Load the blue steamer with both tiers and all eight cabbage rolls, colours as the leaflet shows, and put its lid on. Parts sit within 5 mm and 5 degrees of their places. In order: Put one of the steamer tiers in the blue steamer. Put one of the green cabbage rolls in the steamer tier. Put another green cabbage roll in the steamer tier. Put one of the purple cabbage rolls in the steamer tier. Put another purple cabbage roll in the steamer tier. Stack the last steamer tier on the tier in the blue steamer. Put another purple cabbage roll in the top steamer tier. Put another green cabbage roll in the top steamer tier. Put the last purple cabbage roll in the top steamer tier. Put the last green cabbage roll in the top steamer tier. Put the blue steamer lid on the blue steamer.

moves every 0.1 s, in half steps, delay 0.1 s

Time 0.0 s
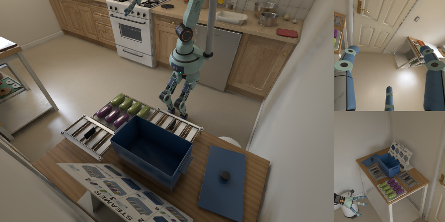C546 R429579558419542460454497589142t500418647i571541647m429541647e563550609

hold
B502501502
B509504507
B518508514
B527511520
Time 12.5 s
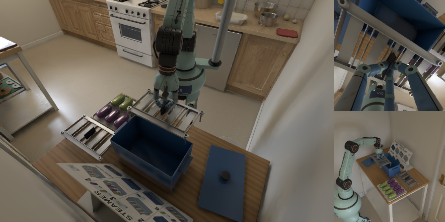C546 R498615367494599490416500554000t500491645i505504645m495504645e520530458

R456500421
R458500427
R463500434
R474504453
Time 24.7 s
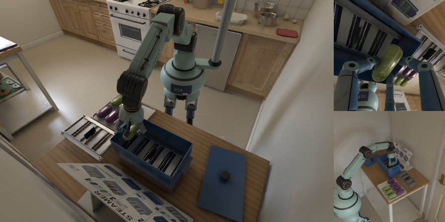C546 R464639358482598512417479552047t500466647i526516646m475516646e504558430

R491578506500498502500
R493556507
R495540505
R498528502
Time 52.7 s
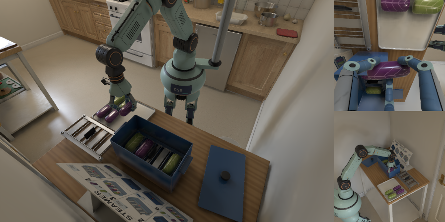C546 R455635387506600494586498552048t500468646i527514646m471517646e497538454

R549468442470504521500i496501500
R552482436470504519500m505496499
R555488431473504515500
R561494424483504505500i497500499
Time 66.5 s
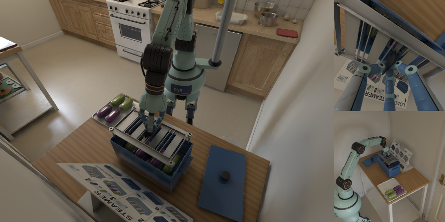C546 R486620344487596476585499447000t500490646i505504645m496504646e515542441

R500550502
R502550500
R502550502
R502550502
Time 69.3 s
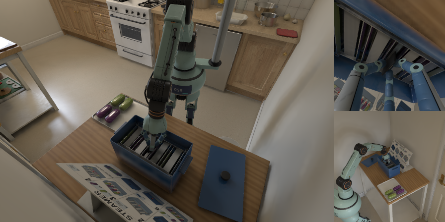C546 R486648345486596476585499447018t500483647i514508646m485509646e514549435

R495436505t500482500i516509500m485509500
R485424516498498500500t500476500i521512500m480512500
R462438540493488503500
R439460564491480506500
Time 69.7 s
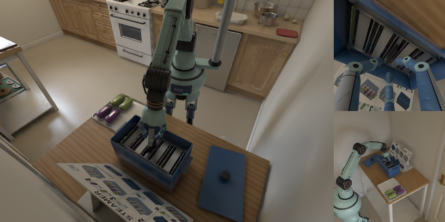C546 R485635346487596475585498447045t500468647i526515647m474515646e514544440

R429480576492474511500
R429490578493470515500
R434496571495468515500
R437496568499468518500
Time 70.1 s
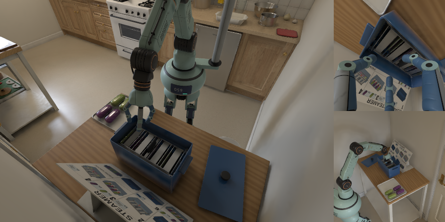C546 R471630361485593466593502464067t500458647i536520646m465521646e511533454

R439500564503468519500
R442504561507468520500
R444512561511468518500
R444520559513470519500
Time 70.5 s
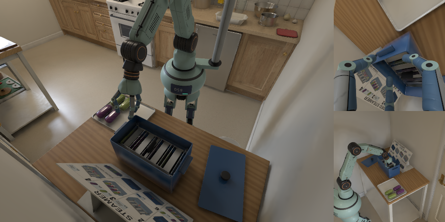C546 R458629375481591463598515488067t500458647i536520646m465521646e509529462

R445532557515470517500
R447542555518470515500
R447548555522472512500
R450552552527476509500
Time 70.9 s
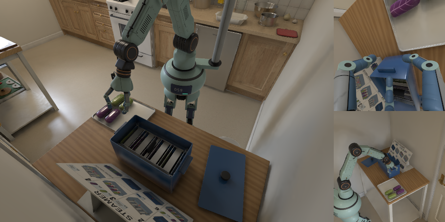C546 R446636388478592468595527512067t500458647i536520646m464521646e505530464

R453554548530478505500
R453556546532480504500
R453554546532482502500
R453554548533482498500
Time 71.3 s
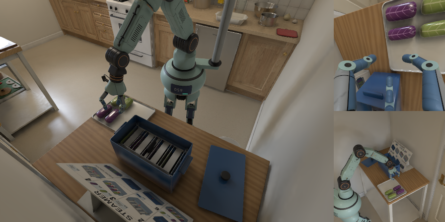C546 R435648399479596484590526535067t500458647i536520646m464521646e496535459

R453552544531486498500
R458548539527490497500
R470538531521494496500
R480526523513498498500
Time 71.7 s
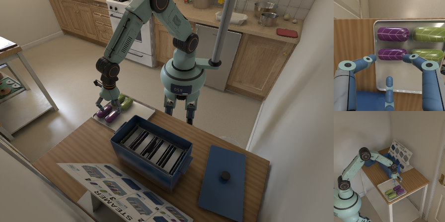C546 R426659409482598504586514549067t500458647i536520646m464521646e487544454

R490514512506500499500
hold
hold
hold
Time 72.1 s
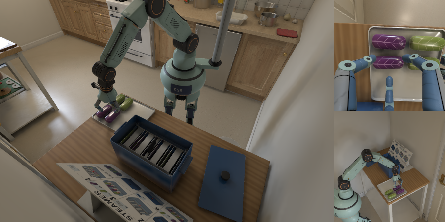C546 R423663413483598510586510551067t500458647i536520646m464521646e483547452

hold
R501514496502500502500
R501530494
R501544494
R501546496
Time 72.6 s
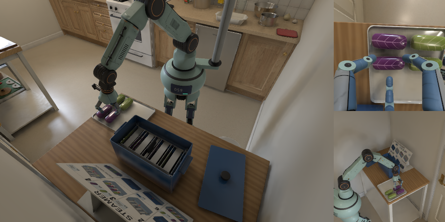C546 R423666412482598511586510551067t500458647i536520646m464521646e483549451

R502542500
R502530500
R500522500
R500516500
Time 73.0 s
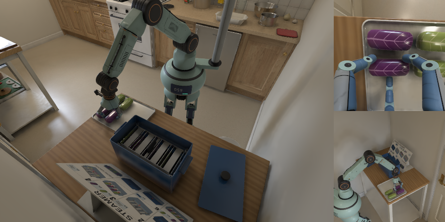C546 R423674412482598511586510551067t500458647i536520646m464521646e480554448

hold
hold
hold
Rt500512500i490495500m509494501
hold
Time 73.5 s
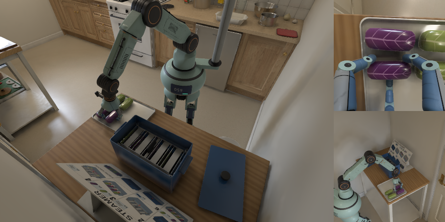C546 R423676412482598510586510551067t500458647i536520646m465521646e480555447

Rt500512500i490495500m510494500
Rt500501499i499500499m503498499
Rt500503498i496500498m507496497
Rt500502498
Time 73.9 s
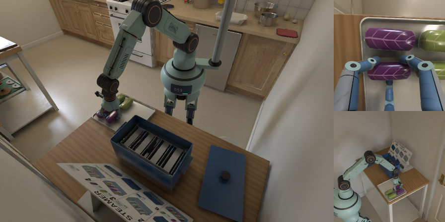C546 R423676412482598510586510551053t500468647i530516647m468519648e480554447

Rt500505499i493499499m510494497
Rm508495498
Rm509495498
Rm508495498
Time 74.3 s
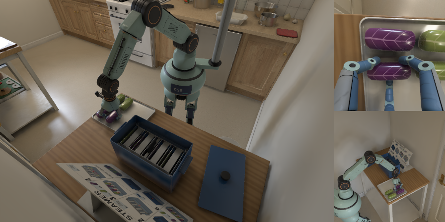C546 R423677412482598511586510551050t500469646i528515646m469518646e480555447

Ri496500499
R500490500
R500472500
R505452493498500502500
R516436479491498504500
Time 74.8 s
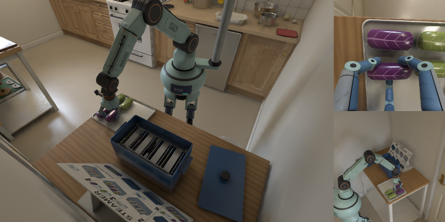C546 R423673412482598510586510551048t500470646i527515646m470517646e481553448

R529428463483498505500
R539426452477498506500
R545424445473498505500i497501499
R547424444471498503500
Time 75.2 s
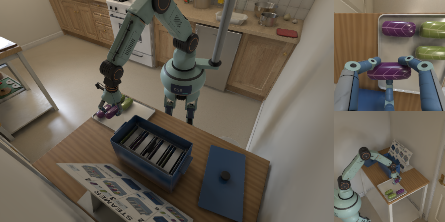C546 R430657403477597496584521550048t500470646i527515646m470517646e489543453

R545426443471498503500
R545424443471498503500t500503499i497498499
R548426440476500500500
R548430438487500496500
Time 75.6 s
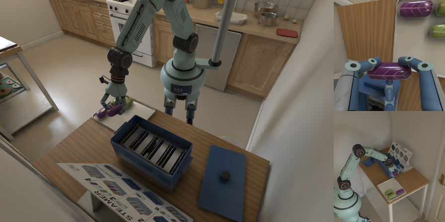C546 R440641390475594476583534545047t500470646i527515645m471517646e500534459

R549442430501502494500
R555460423518504493500
R557482421528504493500
R553498422534504494500
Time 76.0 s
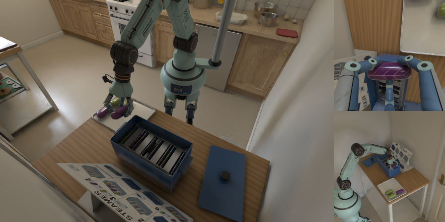C546 R451630374479596481585528545047t500470646i527514645m471518646e505534456

R547504429534504494500i496501499
R541508440529504495500
R533508453523504498500
R524510468518502499500
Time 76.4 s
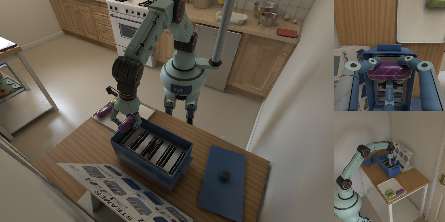C546 R461631361482598505587514547047t500470646i526515645m471517646e504549438

R513508482510500500500
R505504493i497499500
R502498498500500500500
hold
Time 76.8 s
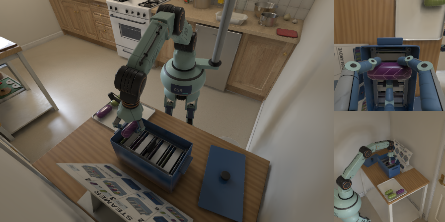C546 R464632357482598511588510547046t500470646i526514645m471517646e504557431

R500500500
hold
R500502502
R499516506
R498530510498502500500
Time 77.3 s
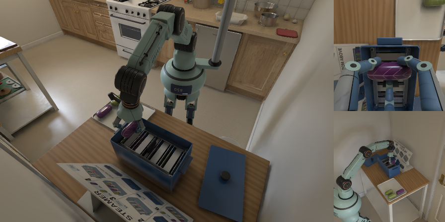C546 R464632357482598511588510547046t500470646i526514646m471517646e504557430

R494544509
R492550509
R493544507
R495532505
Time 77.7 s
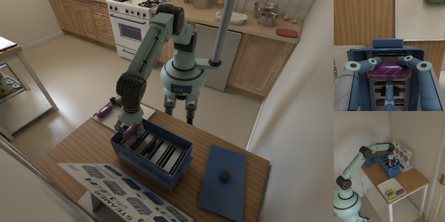C546 R463641359482598511588511546046t500470646i526514646m471517646e504558431

R498522502
R500518500t500502500m505497499
R500510500t500501500i499500500m502499500
Rt500499500i501501500m499501500
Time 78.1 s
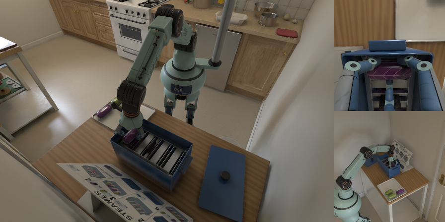C546 R462647360482598511588511546046t500470646i526514646m471517646e503559430

Rt500497500i503502500m497502500
Rt500495500i505503500m495503500
Rt500491500i508506500m492504500
Rt500491500m491505500
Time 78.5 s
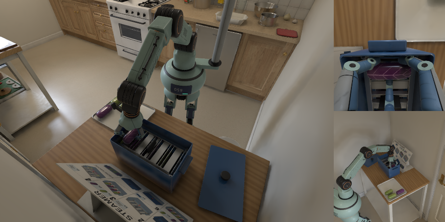C546 R462648360483598511588511546051t500467646i529515646m470518646e503559430

Rt500495500m491505500
Ri501501501m494503501
Rm501499500
Rm502499501
Rm503498501
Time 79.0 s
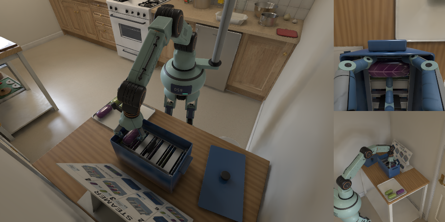C546 R462647360483598511588511546066t500460646i535520647m463521646e503559430

hold
R500498500
R500482498
R502460498t500499500i501501499m499501499
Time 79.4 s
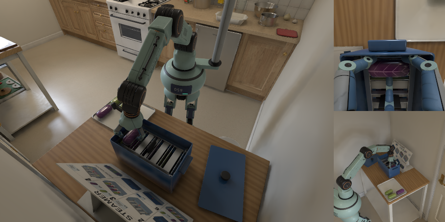C546 R462647360482598511588511546064t500460646i535520647m465520647e503559430

R505438505496500499500
R503426517490504500500i501501500
R491442551474512499500
R478468585458520498500
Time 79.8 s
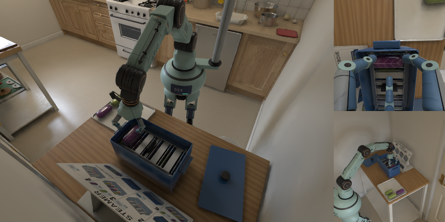C546 R463634362482598505589514543066t500459646i536520646m464521646e504552435

R472490607451530499500
R471504613451538499500
R472518609460542497500
R470528606471544493500
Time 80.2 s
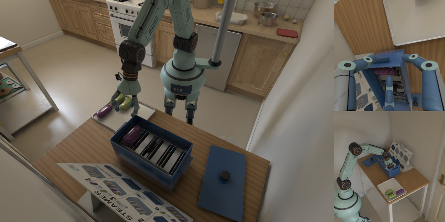C546 R457632384480595475596524514067t500459646i536521647m464521646e508531460

R470540598486544489500
R471550594498544487500
R474558589509544485500
R474562585517540483500
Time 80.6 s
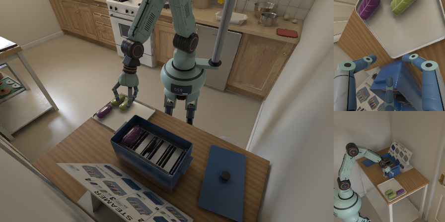C546 R450642405479594473597516480067t500459646i536521647m464521646e508526470

R473562582522536480500
R473562582522534478500
R474558575522528482500
R478552565519522483500
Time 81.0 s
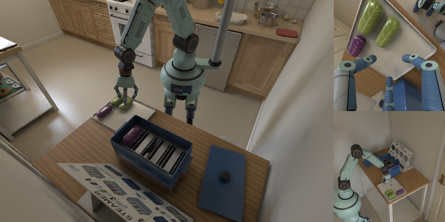C546 R445655423489599491590506456067t500459646i536521647m464521646e499530467

R484540552515514486500
R490526535510506492500
R495514517
hold
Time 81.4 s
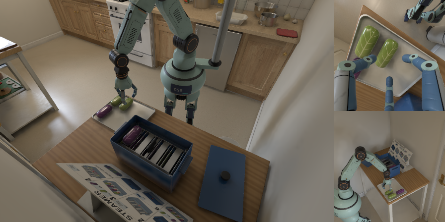C546 R442663434497600501586503449067t500459646i536521647m464521646e491534465

R500500502
hold
hold
R496512499
R492526499
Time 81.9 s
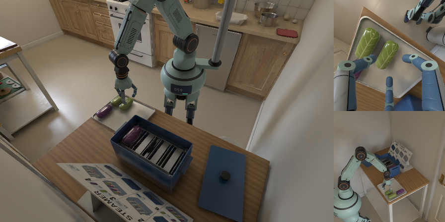C546 R442663434497600501586503449067t500459646i536521647m464521646e490535465

R494538499500498498500
R498544502
R500540502
R500530500
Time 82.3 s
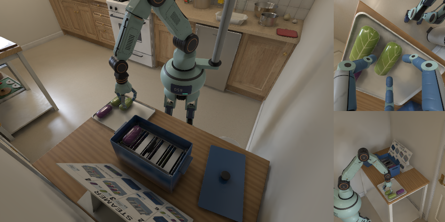C546 R441672434498600502586503450067t500459646i536521647m464521646e486539462

R500520500
R500516500
R500510500
hold
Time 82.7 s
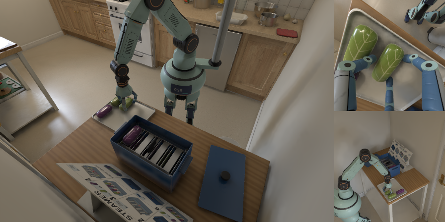C546 R441676434498600502586503450067t500459646i536521647m464521646e483542460

hold
Rt500504501i496497500m503498501
Rt500511501i489494500m510494501
Rt500512500m510494500
Rt500505500i494496500m510494500
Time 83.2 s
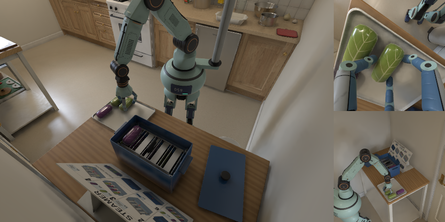C546 R441676434498600501586503450060t500463647i533519647m467520647e483542460

Rt500504498i499497498m501497498
R500500500t500505498i498496498m501496498
Rt500506497
Rt500506498i499496499
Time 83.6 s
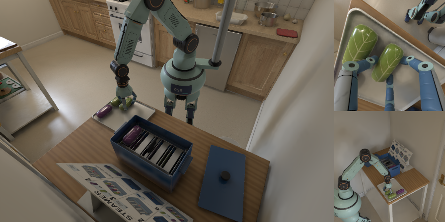C546 R441676434498600501586503450052t500465647i528517646m472518646e483542460

hold
hold
R500482500
R501462496500500502500
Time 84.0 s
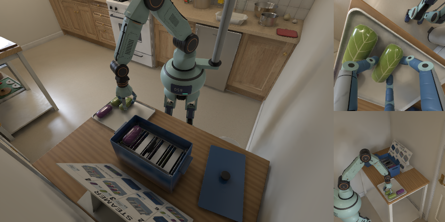C546 R441676434498600501586503450051t500466646i528517646m472517646e483542460

R509446483495500505500
R519438465490500508500
R526436446485500514500
R533436433481500515500
